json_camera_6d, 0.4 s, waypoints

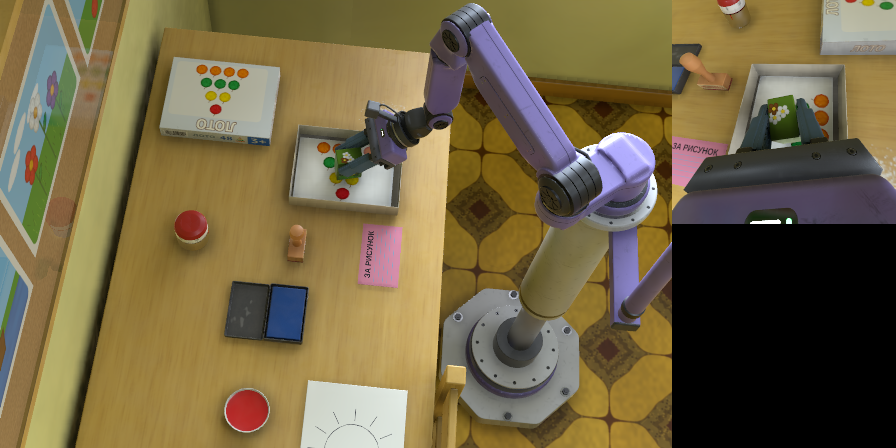R 18 -123 1934, -78 37 51, -15 -90 42, 36. Camera 1749, 3 -43 -90
{"arm": {"position": [0.018, -0.123, 1.934], "rotation": [-0.610, -0.250, -0.752, -0.151, -0.895, 0.420], "gripper": 0.036}}

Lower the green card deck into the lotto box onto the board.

{"arm": {"position": [0.018, -0.123, 1.935], "rotation": [-0.611, -0.250, -0.751, -0.151, -0.895, 0.421], "gripper": 0.058}}
